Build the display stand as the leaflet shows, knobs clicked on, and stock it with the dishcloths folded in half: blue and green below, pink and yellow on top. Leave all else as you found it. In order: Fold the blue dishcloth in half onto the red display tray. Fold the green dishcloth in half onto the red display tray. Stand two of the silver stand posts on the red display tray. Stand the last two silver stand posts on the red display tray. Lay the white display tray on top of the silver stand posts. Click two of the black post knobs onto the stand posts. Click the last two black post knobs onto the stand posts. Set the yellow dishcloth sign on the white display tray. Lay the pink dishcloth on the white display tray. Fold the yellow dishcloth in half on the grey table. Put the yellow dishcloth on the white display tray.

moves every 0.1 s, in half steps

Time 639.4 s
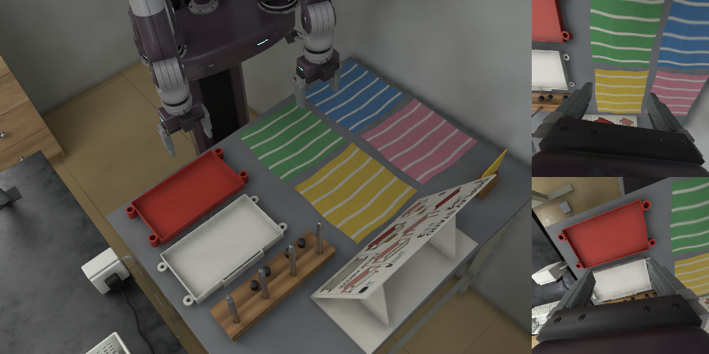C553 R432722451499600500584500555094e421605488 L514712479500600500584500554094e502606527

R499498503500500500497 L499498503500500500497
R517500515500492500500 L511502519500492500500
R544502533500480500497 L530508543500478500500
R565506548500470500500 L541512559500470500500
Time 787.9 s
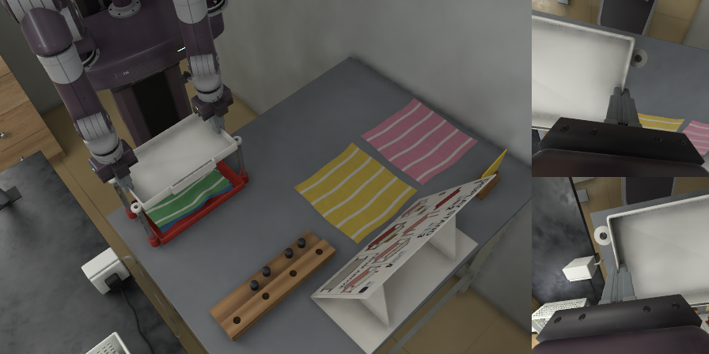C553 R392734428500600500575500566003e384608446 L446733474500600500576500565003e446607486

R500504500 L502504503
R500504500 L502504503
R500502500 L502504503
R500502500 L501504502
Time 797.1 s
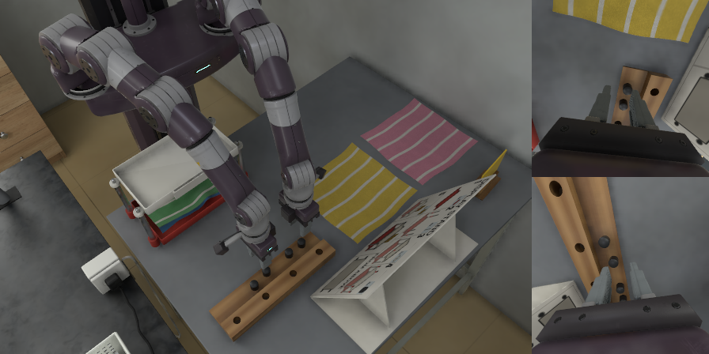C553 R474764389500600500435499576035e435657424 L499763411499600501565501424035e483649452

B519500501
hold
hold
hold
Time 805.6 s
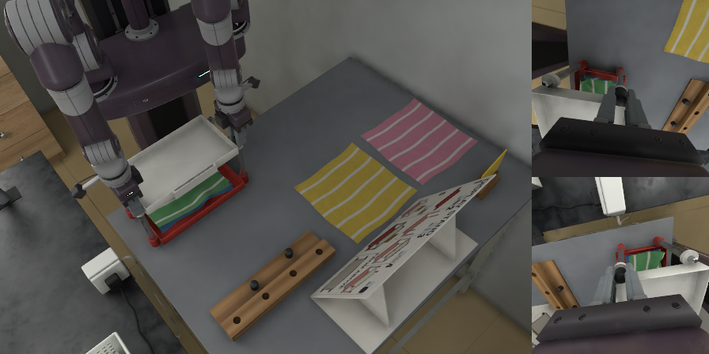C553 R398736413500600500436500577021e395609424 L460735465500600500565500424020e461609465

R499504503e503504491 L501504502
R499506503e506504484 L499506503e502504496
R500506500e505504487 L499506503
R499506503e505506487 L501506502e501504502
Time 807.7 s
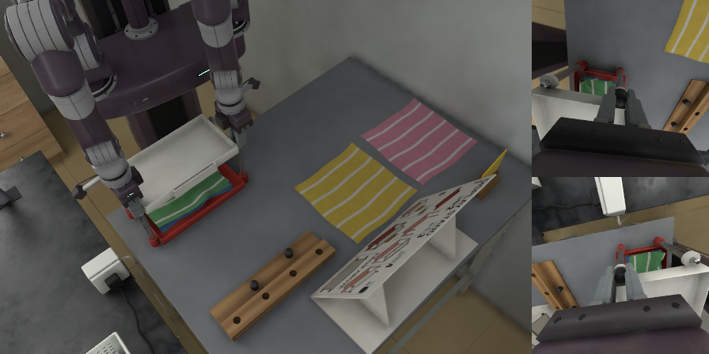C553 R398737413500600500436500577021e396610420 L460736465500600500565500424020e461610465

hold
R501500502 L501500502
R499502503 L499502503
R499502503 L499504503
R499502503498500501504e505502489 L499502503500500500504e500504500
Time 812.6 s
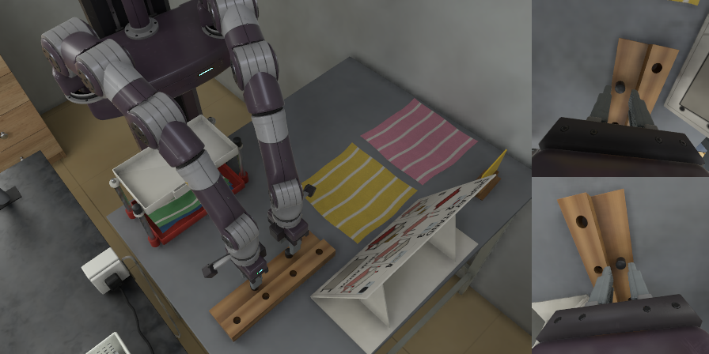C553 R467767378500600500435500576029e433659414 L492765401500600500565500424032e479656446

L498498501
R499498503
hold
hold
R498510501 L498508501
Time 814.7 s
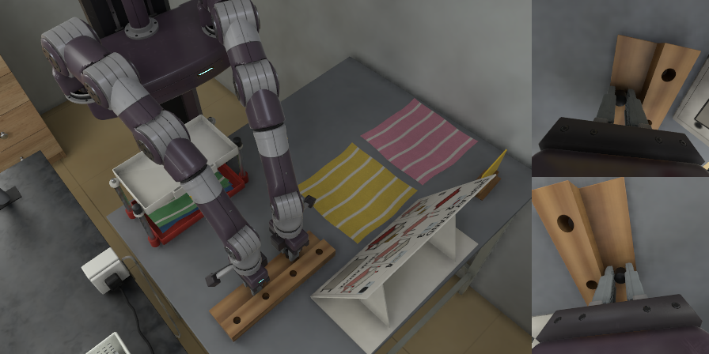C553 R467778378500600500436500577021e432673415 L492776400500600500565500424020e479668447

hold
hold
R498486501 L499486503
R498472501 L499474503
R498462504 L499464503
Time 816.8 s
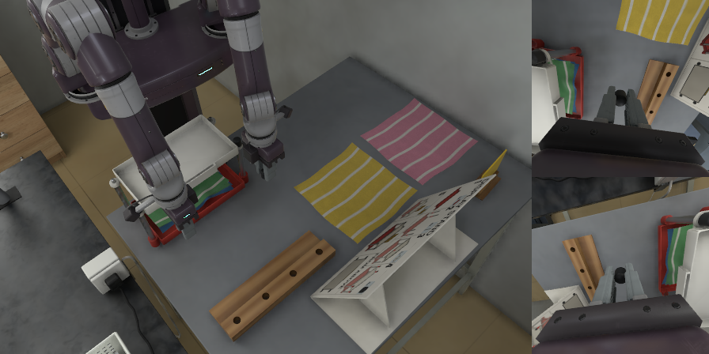C553 R432728392501600499436501577021e412609422 L479726432500600500565500424020e471608464

R420478543 L468480573
R421486545 L465486573
R423492546 L461490573
R423498546 L456496574
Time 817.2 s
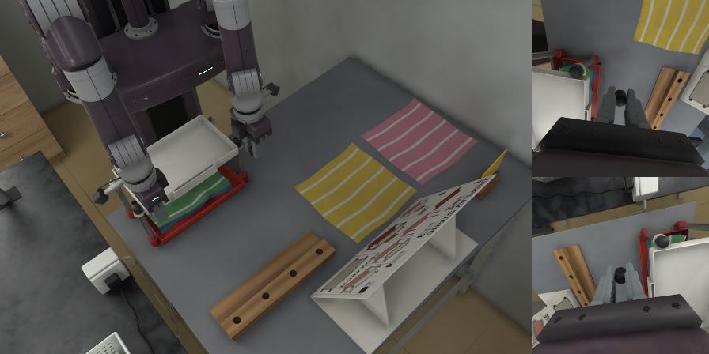C553 R416725401501600499436501576021e402602426 L472723447500600500565500424020e467601471

R424502548 L451502577
R423508551 L448508580
R428512550e481498501 L451510577e467500523
R455508534 L469506550e478502518
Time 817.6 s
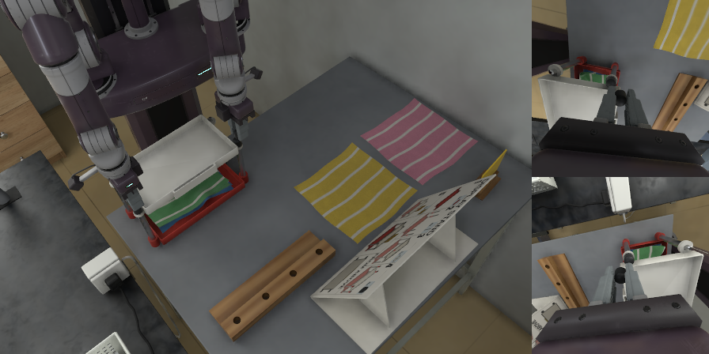C553 R400726411501600499436501577021e394600427 L461724463500600500565500424020e461599476

R483502514501500502500 L489502520e491502508
Le498500501
L503500501500500500500
L501498502
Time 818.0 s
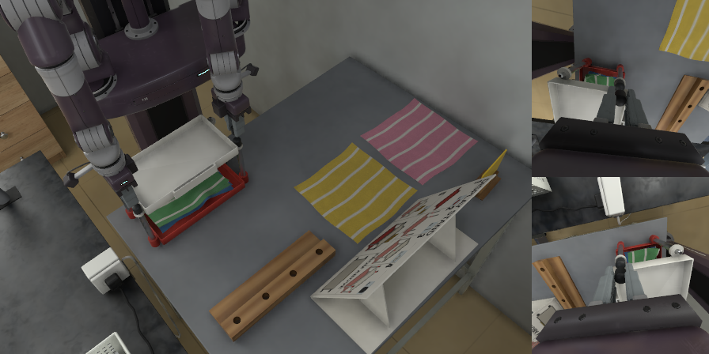C553 R398726413500600500436500577021e394600427 L460725465500600500565500424020e460599476

hold
hold
hold
hold
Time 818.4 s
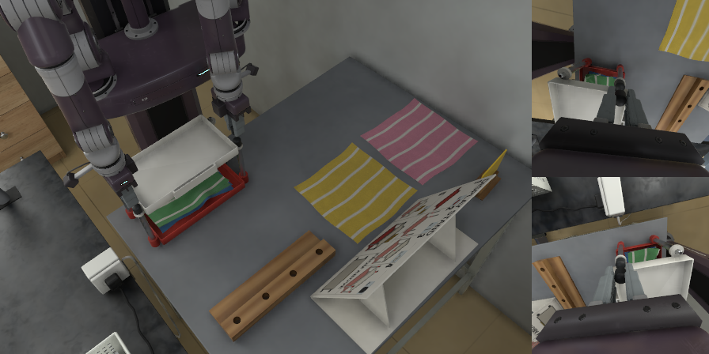C553 R398726413500600500436500577021e394600427 L460725465500600500565500424020e460599476

B496499500
B484498500
B468496500
B455495501
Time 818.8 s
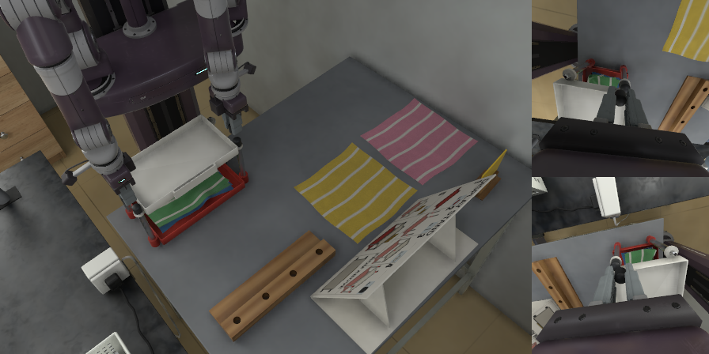C553 R395727417499600501436499577021e389600432 L457725469499600501565501424020e455599482

B448494501
B448494501
B455495500
B469496500
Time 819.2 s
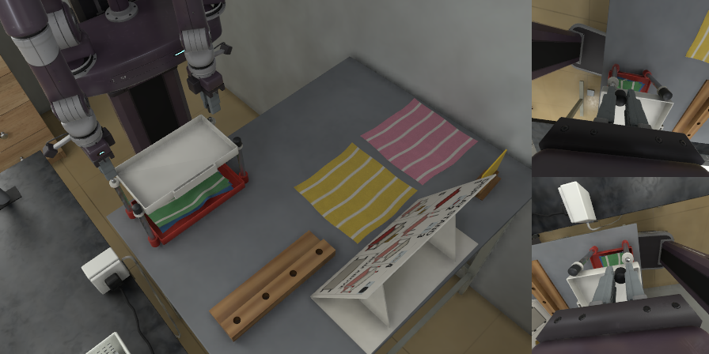C553 R380726435501600499436501576021e376600448 L441724488500600500565500424020e442599498

B485498500
hold
hold
hold
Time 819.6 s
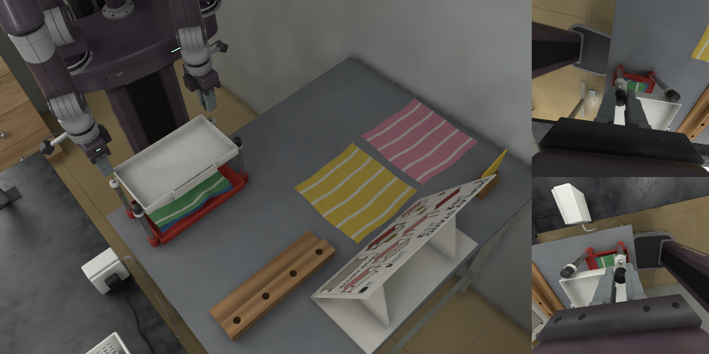C553 R379726436500600500436500576021e374600451 L440725489500600500565500424020e440599501

hold
hold
R496506505 L496506505
R498514501 L498514501
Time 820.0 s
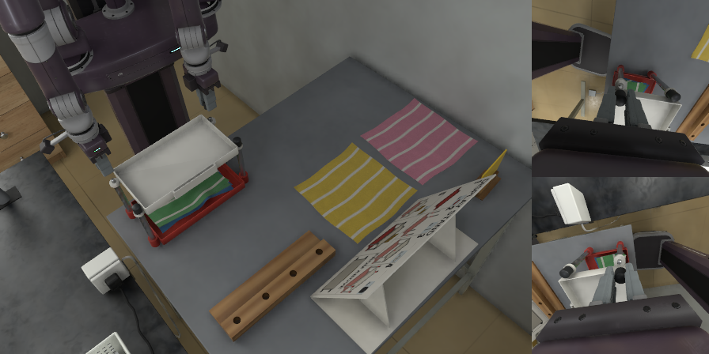C553 R378727437500600500436500576021e374600451 L440725490500600500565500424020e440600500

R499518498e499518496 L498518501e499516474
R497518499e499518498 L498518501e500516471
R498518501e499518496 L498520504e502518472
R499518506e503518491 L498520504
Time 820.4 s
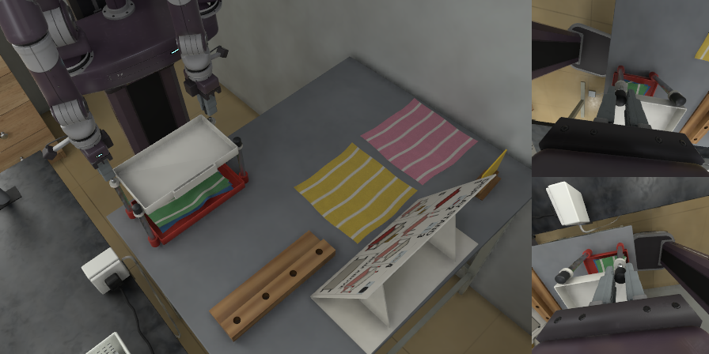C553 R378731437500600500436500576021e374604449 L439730489500600501565500424020e439603495

R499516503e505516487 L499518503
R499516503e504514485 L501516502
R501512502e503512491 L501514502e502514482
R499510503 L499512503
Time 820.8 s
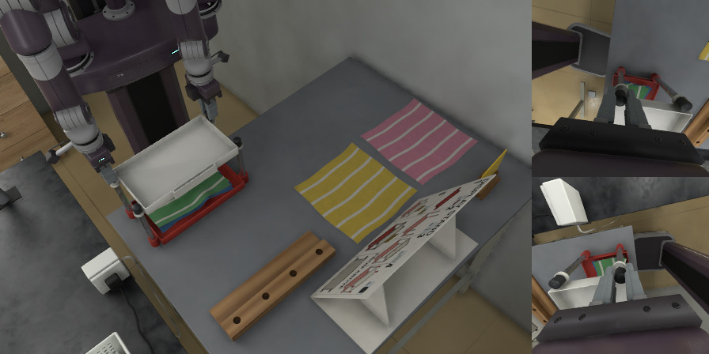C553 R378735437500600500436500576021e375608447 L439734489500600500565500424020e440607491

R499508503 L499508503
R499506503 L499506503
hold
hold
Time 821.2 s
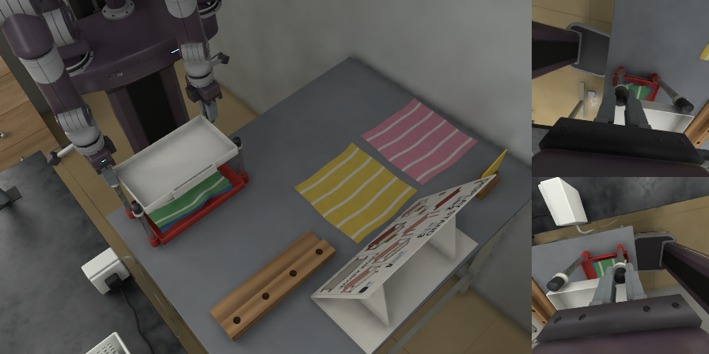C553 R378736437500600500436500576021e375609446 L439734489500600500565500424020e440608490

hold
R501498502 L501504502
R502498499e496502512 Le501504494
R503498498e496502512 L503502501
Re498502511 Le502500499
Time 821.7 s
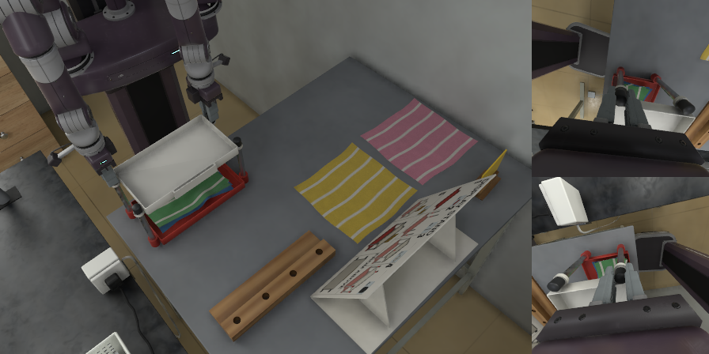C553 R378736436500600500436500576021e374609447 L440735489500600500565500424020e440609489

R501498502 L501498502
hold
hold
R501502502 L501502502
R501504502 L501504502
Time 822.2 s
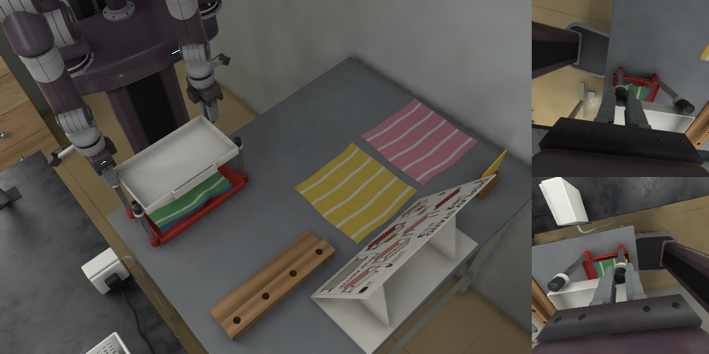C553 R378737436500600500436500576021e374610448 L440735489500600500565500424020e440609489

R499506503 L499506503
R499506503 L499506503
R499506503 L499506503
R499506503 L499506503
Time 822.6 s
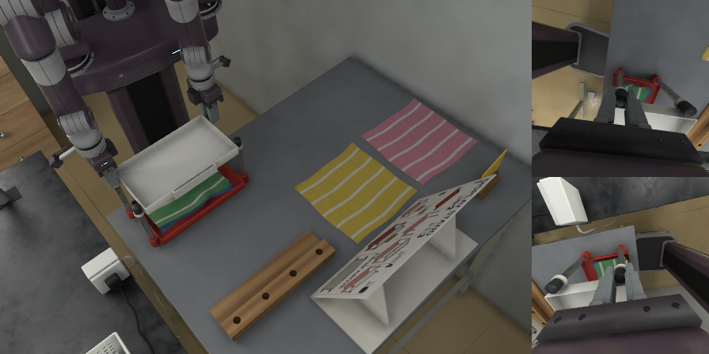C553 R378738436500600500436500576021e375611447 L440737489500600500565500424020e440610488

R499508503 L499506503
R499510503 L501510502
hold
R500510500
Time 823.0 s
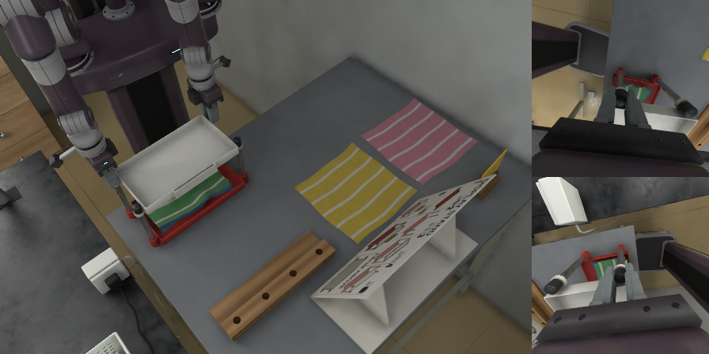C553 R378738437500600500436500576021e375611447 L440737489500600500565500424020e441611488

hold
hold
R499506503 L501506502
R501504502 L501502502
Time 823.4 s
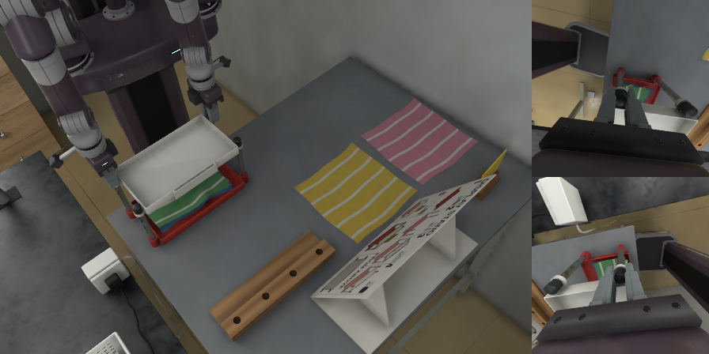C553 R378738436500600500436500576021e375611447 L440737489500600500565500424020e441611488

R500502500 L501500502
R500498500e496502505 L501498502
R499496503e495500513 L499496503e497498502
R499494503e497498509 L499492503
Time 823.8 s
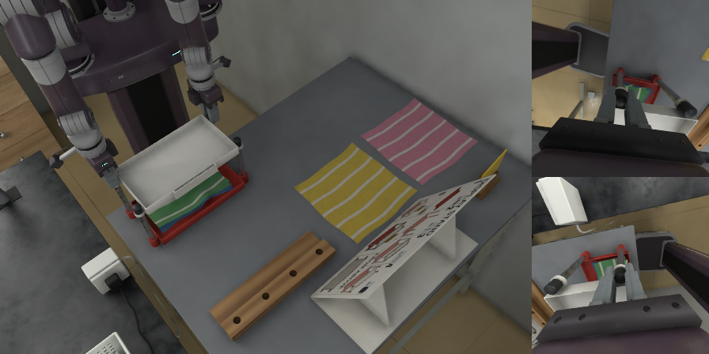C553 R378738436500600500436500576021e374611449 L440737489500600500565500424020e441610488

Re498498504
hold
hold
hold
R499502503 L499500503
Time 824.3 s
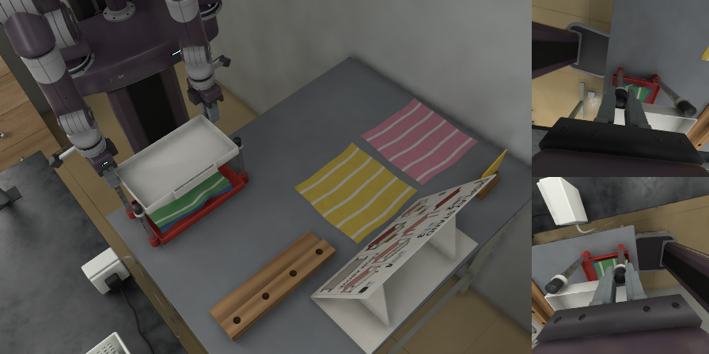C553 R378738436500600500436500576021e374611449 L440737489500600500565500424020e441610488

R499504503 L499504503
R499504503 L499504503
R499504503500500500504 L501502502500500500504
hold
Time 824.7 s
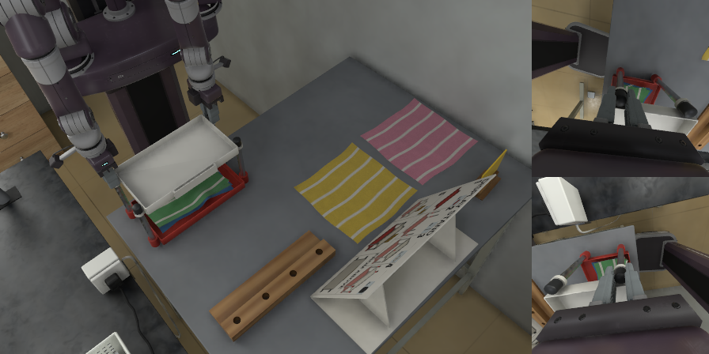C553 R378738436500600500436500576021e374612449 L440737489500600500565500424020e441611488

R501502502500500500511 L499502503500500500512
L499500503
R498494501 L499496503
R497476502e488486528 L499480503e501498502
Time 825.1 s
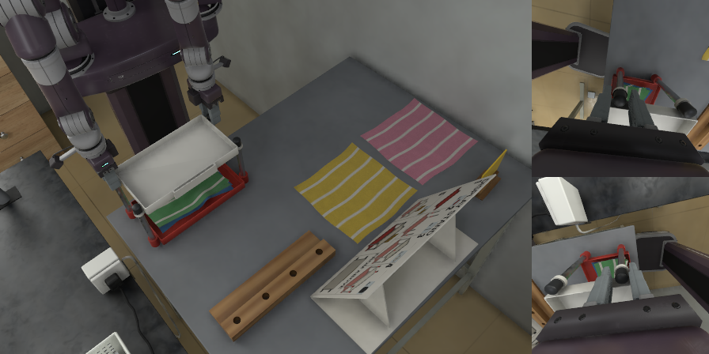C553 R378738436500600500435500576032e374612449 L440737489500600500565500424032e441610488

R498458504 L501462504e500462524
R497434502 L502438506
R497420502 L505426507
R498442501 L503448505
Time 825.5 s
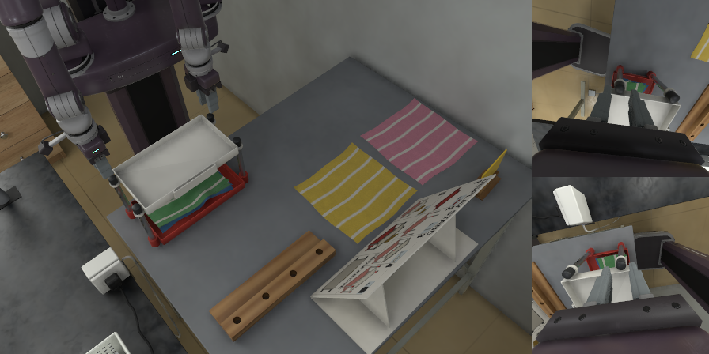C553 R378724436500600499436501576032e370602459 L440724489500600499565500424032e440599497

hold
L500498500
hold
R500498500
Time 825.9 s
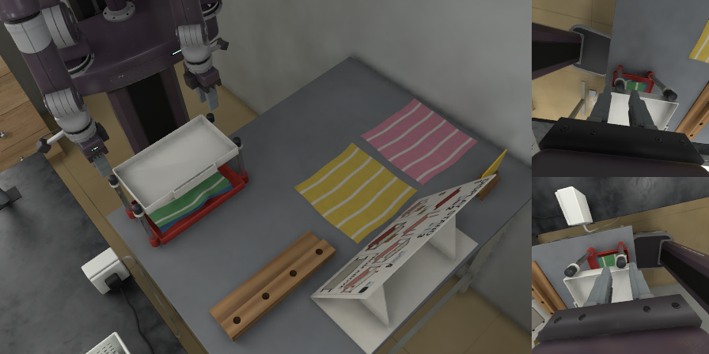C553 R378724436500600500436500576032e369601461 L441723489500600500565500424032e440597499

L506500498
L539500485
L573500469500498500500
L592500461500496500500
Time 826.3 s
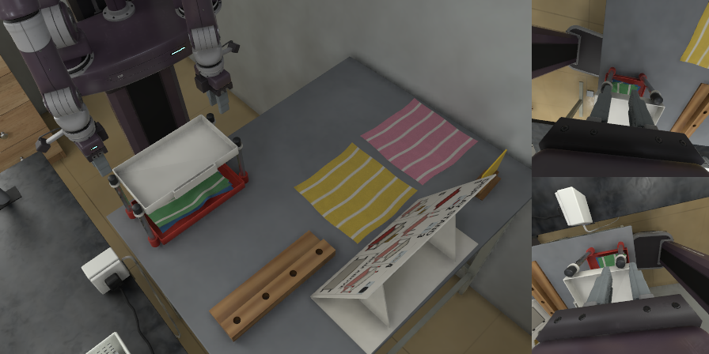C553 R378723436500600500436500576032e369601461 L450723485500600500565500424032e446598498

L596500456498496501500
L595502458
L594504460499496498500
L591504459
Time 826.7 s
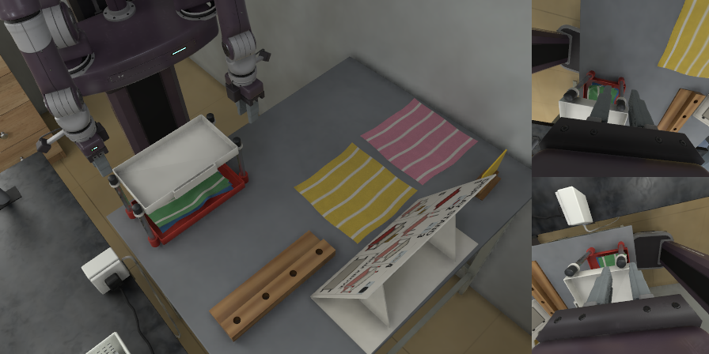C553 R378723436500600500436500576032e369601461 L470724475499600500567501426032e459601497

L590504457
L590508457501498497500
L589512460499496498500
L588516459
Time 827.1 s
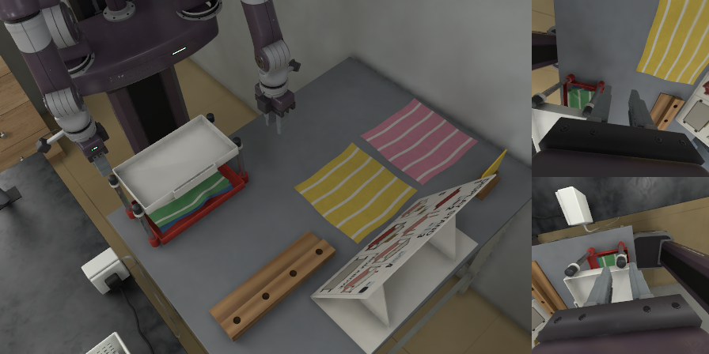C553 R378723436500600500436500576032e369601461 L489726466499600500569501427032e470608495

L588520459499498498500
L587526457501498497500
L585530458
L584536456499498498500
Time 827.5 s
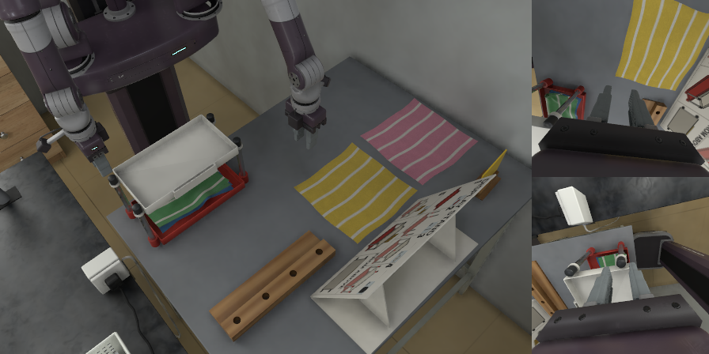C553 R378723436500600500436500576032e369600461 L507732457499600501569501428032e479619492

L584538456
L582540458498496497500
L578540461
L547526477
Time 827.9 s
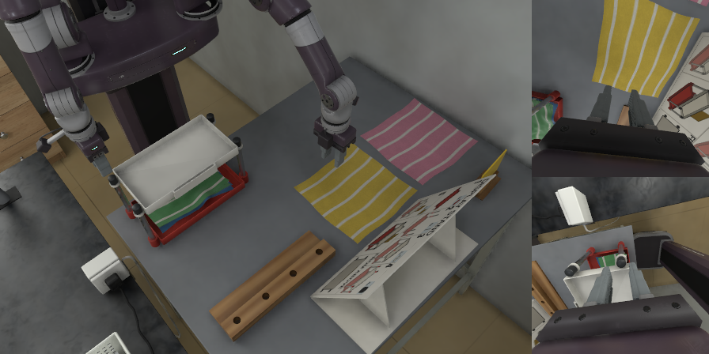C553 R378723436500600500436500576032e369600461 L524740448499600501571501430032e488637488

L517508493
L502498499
hold
hold
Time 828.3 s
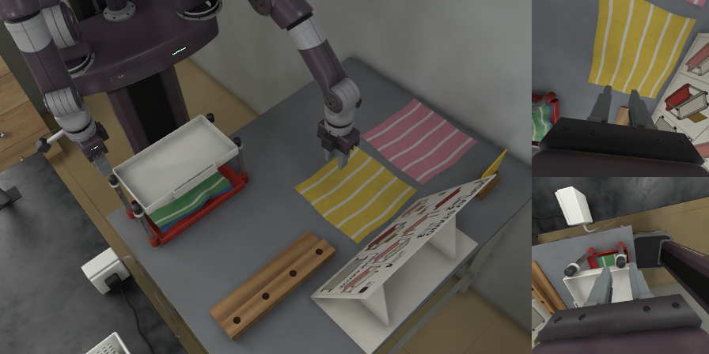C553 R378723436500600500436500576032e369600461 L524741448500600500571500430032e489640488

hold
B503504500
L498498501 B507511500
B512520500
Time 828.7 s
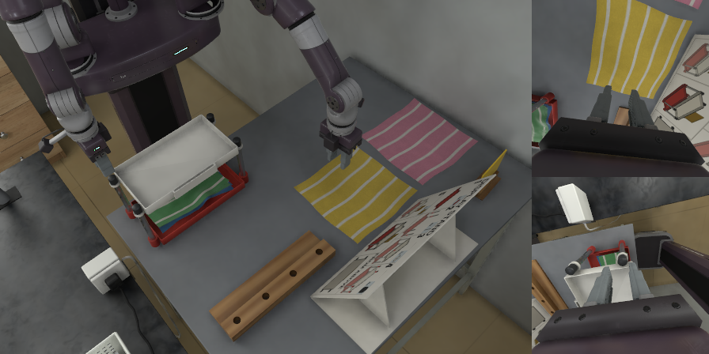C553 R380723436500600500436500576032e372601461 L527740447501600500571500430032e491640488

B517528500
B522536500
B526543500
B530548500
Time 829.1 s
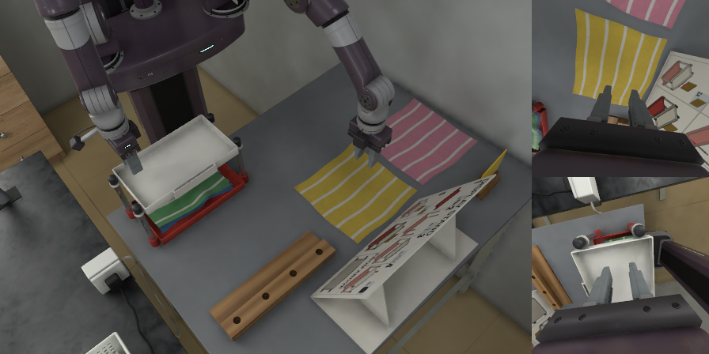C553 R400723436500600500435500576032e389601461 L547741448500600500571500430032e508640489

B533552499
B535556499
B537559500
B537560500
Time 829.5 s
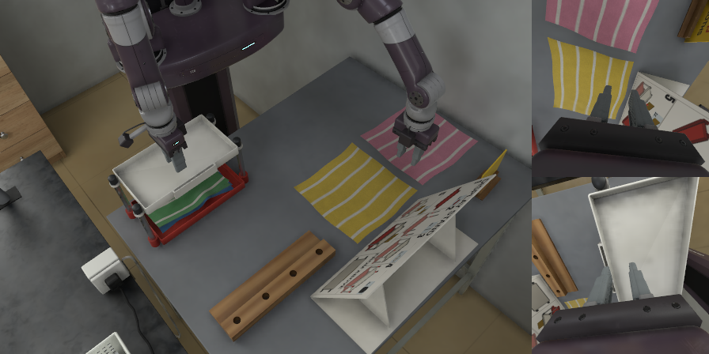C553 R428723437500600500436500577032e416601462 L575741448500600500571500429032e535640489

B537560500
B536559500
B535556500
B533552500
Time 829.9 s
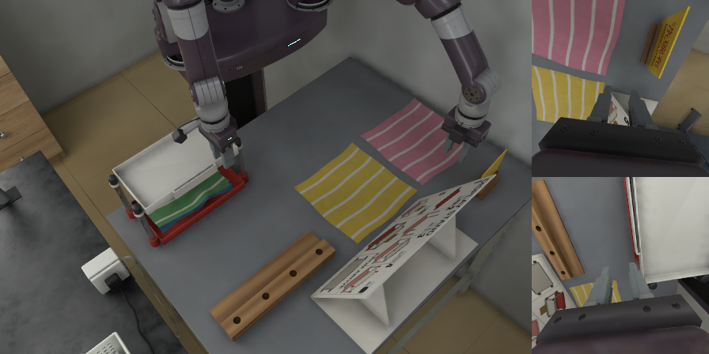C553 R457723438500600500436500577032e445600463 L604741449500600500571500429032e565640490

L496496501500500500500 B530548500
B526543500
B522535500
B517528500
